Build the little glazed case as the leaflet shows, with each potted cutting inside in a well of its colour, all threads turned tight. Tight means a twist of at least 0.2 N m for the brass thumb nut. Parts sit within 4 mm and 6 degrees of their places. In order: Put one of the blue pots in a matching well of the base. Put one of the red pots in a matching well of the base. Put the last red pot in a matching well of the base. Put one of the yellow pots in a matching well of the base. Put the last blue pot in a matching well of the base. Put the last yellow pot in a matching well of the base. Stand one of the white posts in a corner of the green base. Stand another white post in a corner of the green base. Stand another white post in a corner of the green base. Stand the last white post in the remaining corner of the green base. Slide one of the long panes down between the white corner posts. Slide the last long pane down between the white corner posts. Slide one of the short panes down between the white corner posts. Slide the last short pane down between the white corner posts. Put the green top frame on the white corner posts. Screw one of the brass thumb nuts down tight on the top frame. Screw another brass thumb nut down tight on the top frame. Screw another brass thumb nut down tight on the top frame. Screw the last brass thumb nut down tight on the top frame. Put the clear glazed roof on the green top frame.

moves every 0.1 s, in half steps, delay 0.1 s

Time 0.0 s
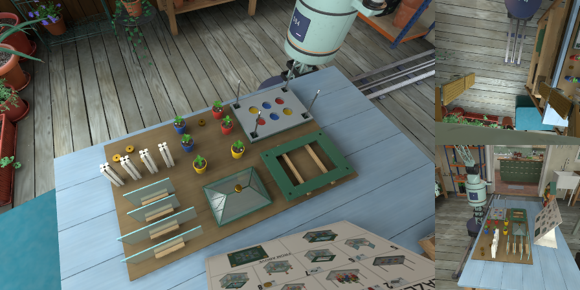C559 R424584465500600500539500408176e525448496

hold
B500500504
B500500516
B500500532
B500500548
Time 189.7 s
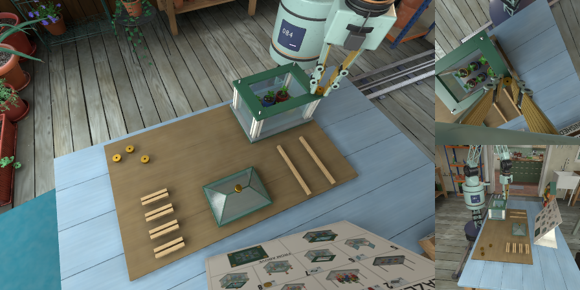C559 R576625373500600500591500459026e586438430

R498498498500584500500
R498498498500582500500
R498498498500582500500
R498498498498584500500
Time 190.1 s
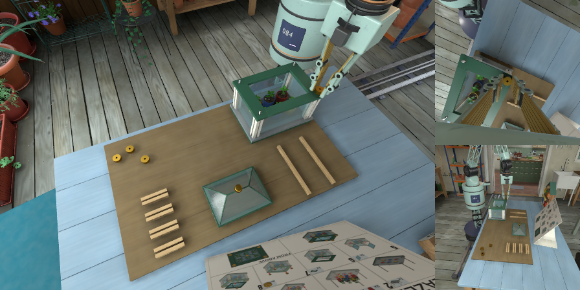C559 R576625373500600500551500414026e586438429

R498498498498584502500
R498498498500582502500
R498498498500582500500
R498498498498584498500
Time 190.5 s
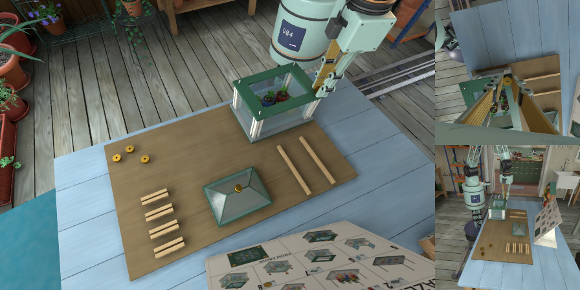C559 R576625373500600500492500400026e586438430

R498498500498584500500
R498498500500584502500
R498498500500582502500
R498498500500582498500
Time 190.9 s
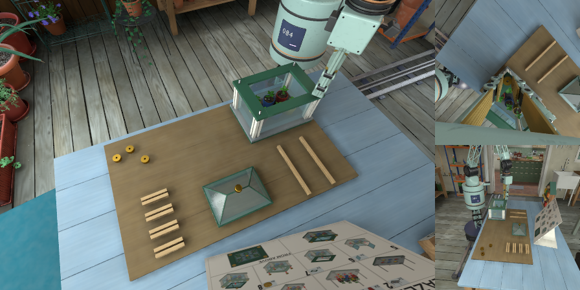C559 R576625373500600500436500423026e586438430

R498498500500584498500
R498498500500572500500
R498498500500550502500
R498498500500534500500
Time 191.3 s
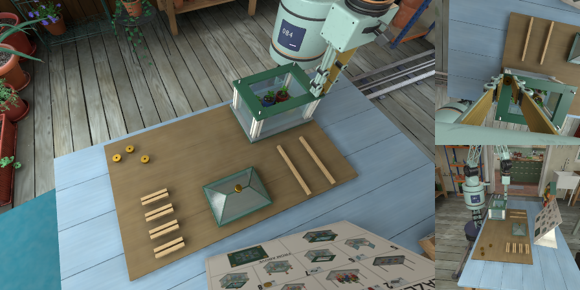C559 R576625373500600500407500463026e586438429

R498498500500528500500
R498498500500528500500
R498498500500528500500
R498498500500528500500
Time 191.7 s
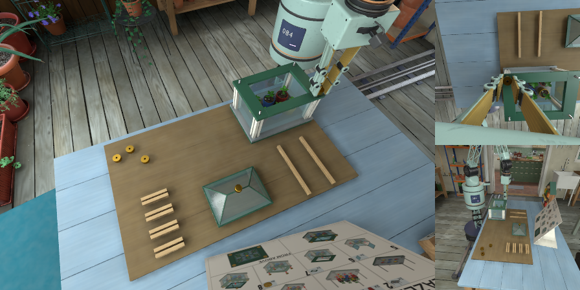C559 R576625373500600500401500484026e586438429

R498498500500528500500
R498498500500508500510
R498498500500464500508
R498498500500430500500
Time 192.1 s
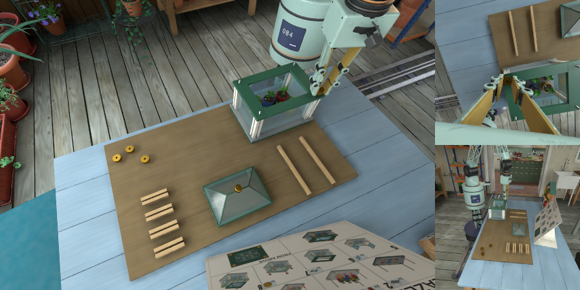C559 R576625373500600500401500485028e586438429

R500498500500416500500
R502500500500414500500
R500502500500416500500
R500500500500416500500
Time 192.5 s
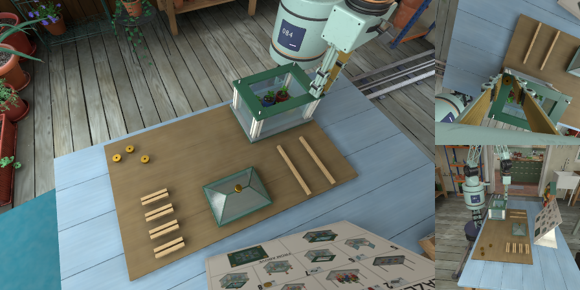C559 R576625373500600500429500430034e586438430

R500500500500418500500
R500500500500418500500
R500500500500418500500
R500500500500416500500
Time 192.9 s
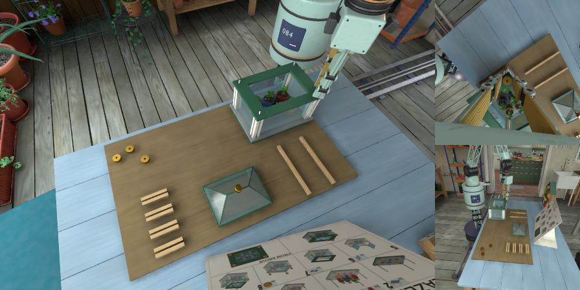C559 R576625373500600500481500402034e586438430

R500500500500416500500
R500500500500416500500
R500500500500418500500
R500500500500418500500
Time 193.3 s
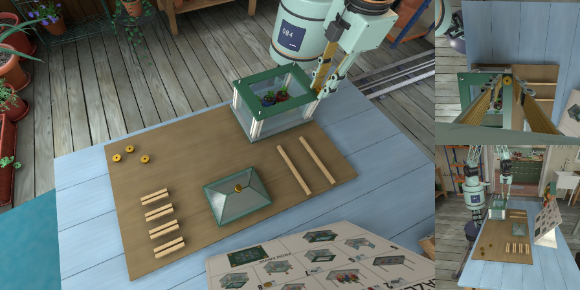C559 R576625373500600500542500409034e586438430

R500500500500416500500
R500500500500416500500
R500500500500418500500
R500500500500418500500
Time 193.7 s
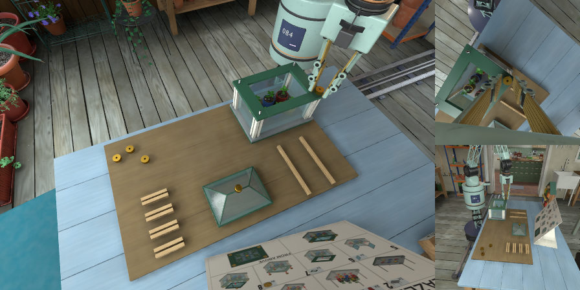C559 R576625373500600500586500450034e586438430

R500500500500418500500
R500500500500416500500
R500500500500416500500
R500500500500416500500
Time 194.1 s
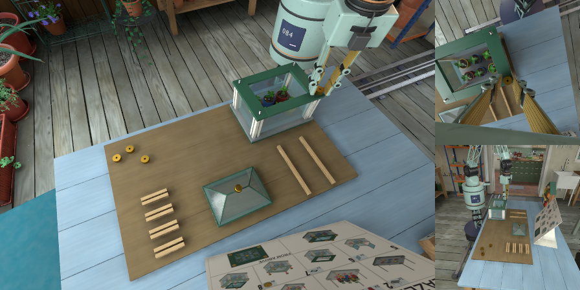C559 R576625373500600500600500509034e586438430

R500500500500418500500
R500500500500418500500
R500500500500418500500
R500500500498416500500
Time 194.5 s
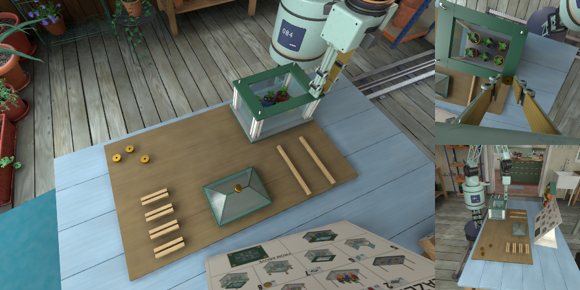C559 R576625373500600500577500564034e586438430

R500500500498416500500
R500500500500418502500
R500500500500418502500
R500500500500418500500
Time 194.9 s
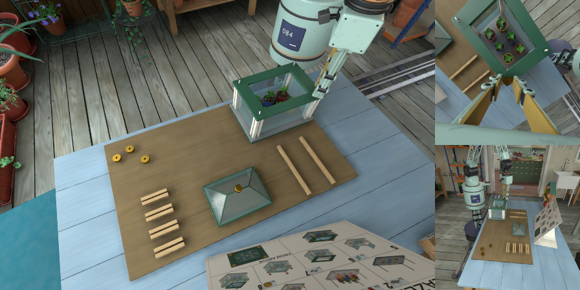C559 R576625373500600500526500597034e586438430

R498498502500416500500
R500500500500416500500
R500500500500416500500
R500500500500418500500
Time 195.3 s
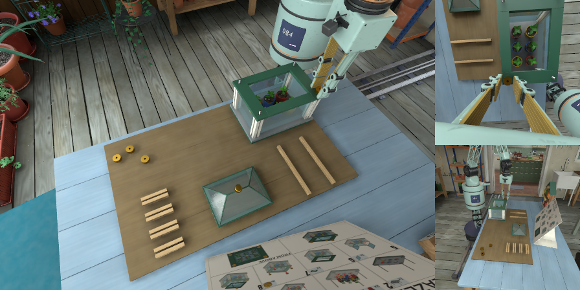C559 R576625373500600500465500594034e586437430

R500500500500418500500
R500500498500418500500
R500500500500416502500
R500500500500438502500
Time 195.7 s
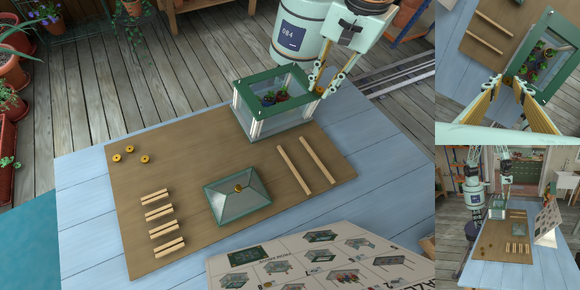C559 R576625373500600500417500556034e586437430

R500500500500472500500
hold
hold
R502500500500506500486
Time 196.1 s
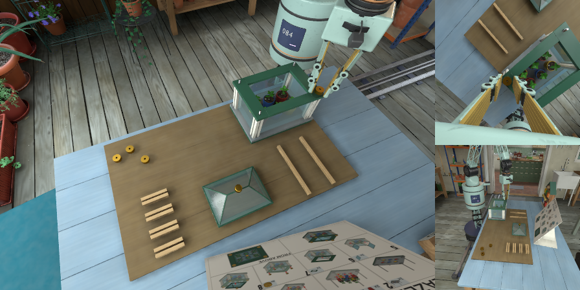C559 R576625373500600500411500545034e586437430

R500500500500534500500
R500500500500566500500
R500500500500582500500
R500500500500582500500
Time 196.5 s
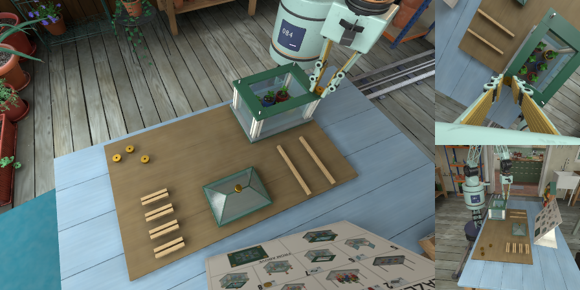C559 R576625373500600500435500576026e586437430

R500500500500584500500
R500500500500584500494
R500500500500582500500
R500500498500582500500
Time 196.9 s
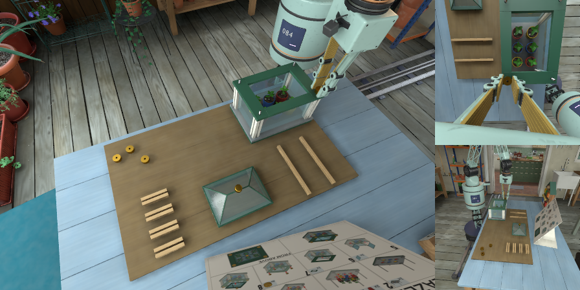C559 R576625373500600500491500600026e586437430

R500500498500584500500
R500500498500584500500
R500500498498582500500
R500500498498582500500
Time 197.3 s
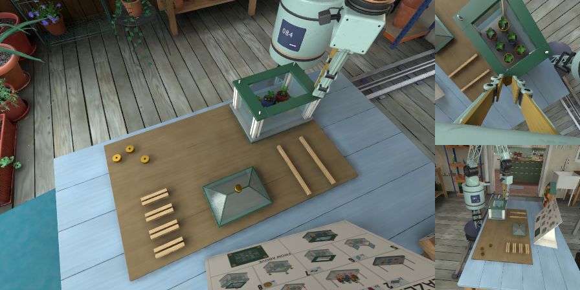C559 R576625373500600500550500587026e586438430

R500500498498584500500
R500500498500584500500
R500500498500582500500
R500500498498582500500
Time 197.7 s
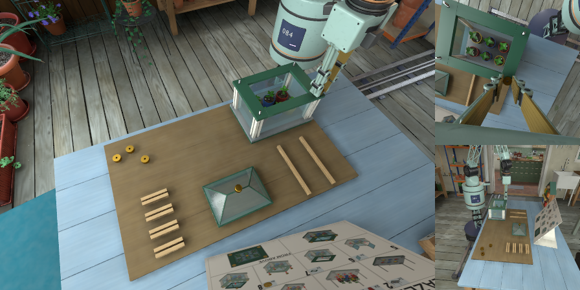C559 R576625373500600501591500542026e586438430

R498500498498582500500
R498500498498584500500
R498500498500584500500
R498500498500584500500
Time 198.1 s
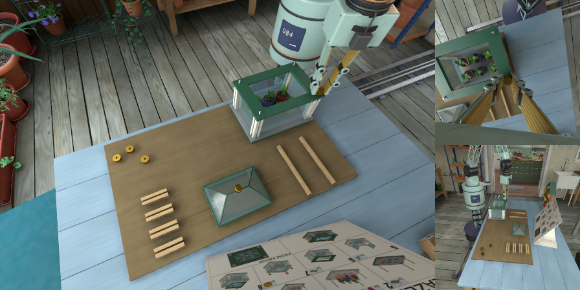C559 R576625373500600500598500482026e586437430

R498500498500582500500
R498500498498582500500
R498500498498584500500
R498500498498584500500
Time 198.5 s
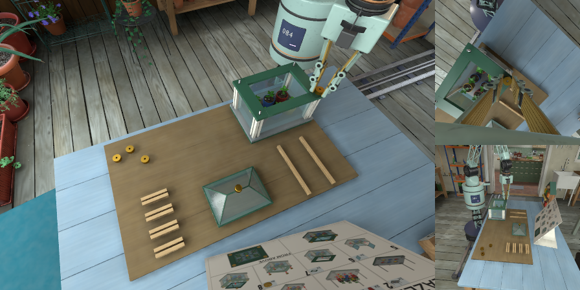C559 R576625373500600500570500429026e586438430

R498500498500582500500
R498500498500582500500
R498500498500584500500
R498500498500584500500
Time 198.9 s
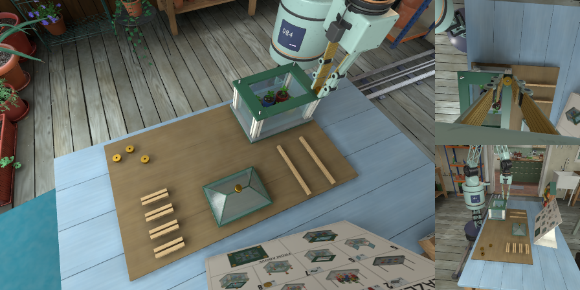C559 R576625373500600500517500401026e586438429

R498500500500584500500
R498500500500582500500
R498500500500582500500
R498498500500582502500
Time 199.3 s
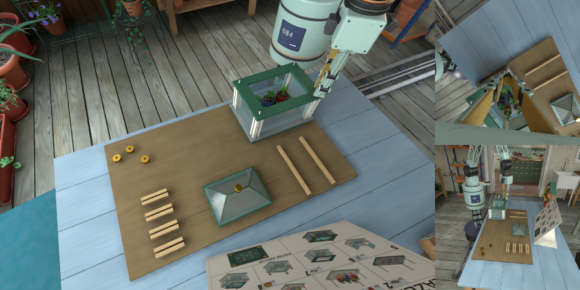C559 R576625373500600500457500410026e586438430

R498498500500582500500
R498498500500584500500
R498498500500584500500
R498498500500582500500
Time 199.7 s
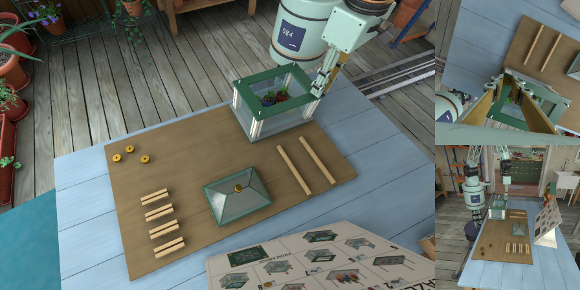C559 R576625373500600500413500451026e586438430

R498498500500584500500
R498498500500564500510
R498498500500502500508
R500498500500446500500
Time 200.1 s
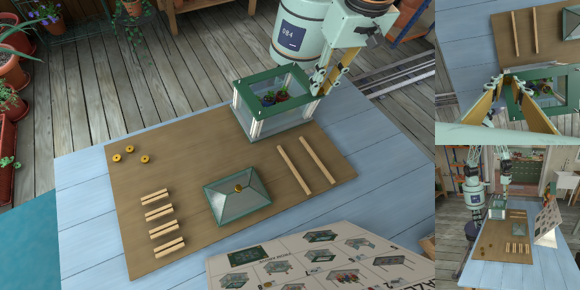C559 R576625373500600500401500486036e586438430

R500500500500420502500
R500502500500416502500
R500500502500416500500
R500500500500416500500
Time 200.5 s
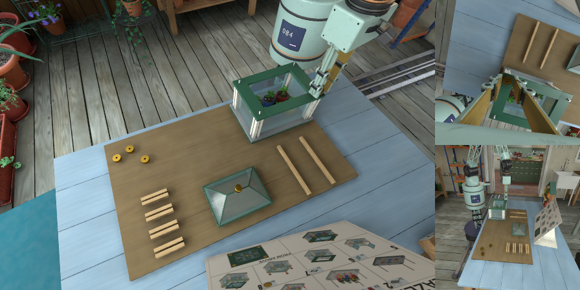C559 R576625373500600500426500433034e586437430

R500500500500416500500
R500500500500418500500
R500500500500418500500
R500500500500418500500
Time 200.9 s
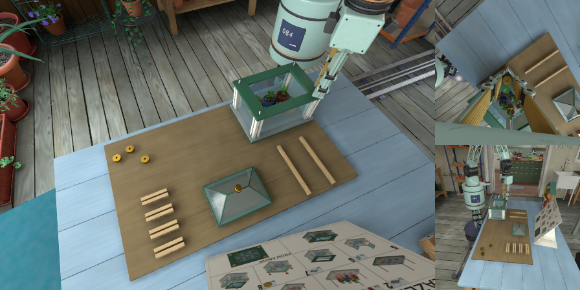C559 R576625373500600499478500402034e586437430

R500500500500418500500
R500500500500418500500
R500500500500418500500
R500500500500416500500
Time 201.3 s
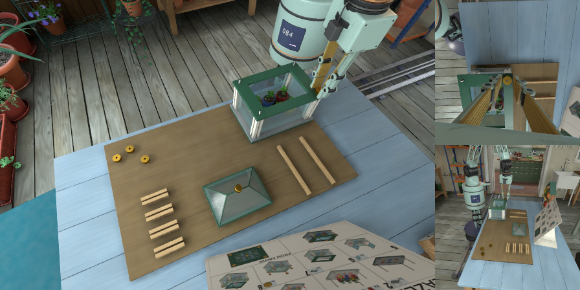C559 R576625373500600500538499407034e586437430

R500500500500416502500
R500500500500418502500
R500500500500418500500
R500500500502418500500
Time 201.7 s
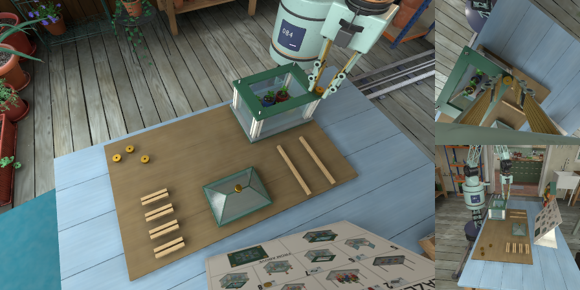C559 R576625373500600499584500446034e586437430

R500500500500418500500
R502500500500418500500
R500500500500418500500
R500500498500418500500
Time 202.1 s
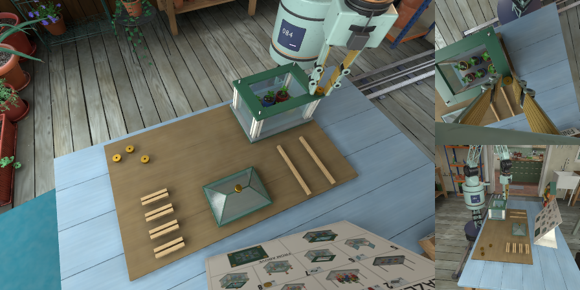C559 R576625373500600500600500504034e586437430

R500500500500418500500
R500500502500418502500
R500500500500418502500
R500500500500418500500
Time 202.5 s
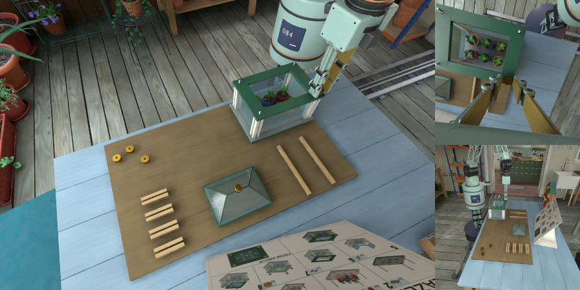C559 R576625373500600500580500560034e586437430

R498500500500418500500
R500500500500418500500
R500500500500418500500
R500500500500418500500
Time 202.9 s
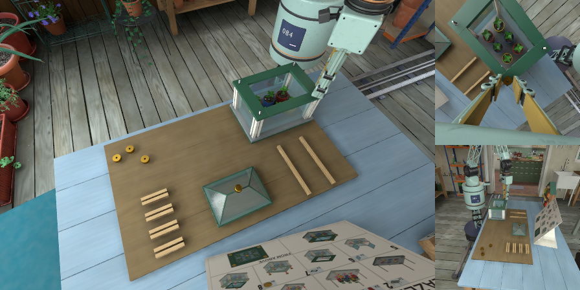C559 R576625373500600500531500595034e586437430

R500500500500418500500
R500500500500418500500
R500500500500418500500
R500500500500418500500
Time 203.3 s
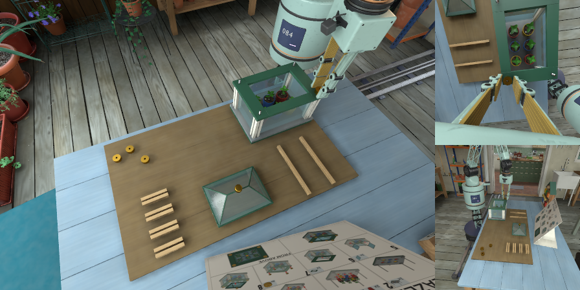C559 R576625373500600500471500596034e586438430

R500500500500418500500
R500500500500416500500
R500500500500416500500
R500500500500432500500
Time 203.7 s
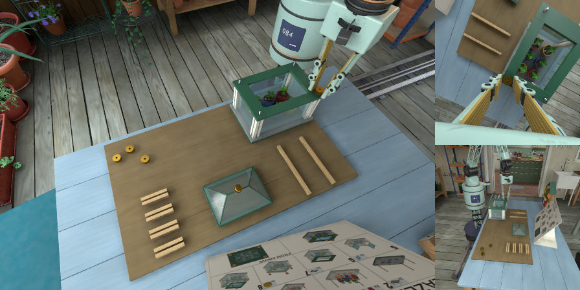C559 R576625373500600500421500562034e586438430

R500500500500466500500
hold
hold
R500500500500534500485
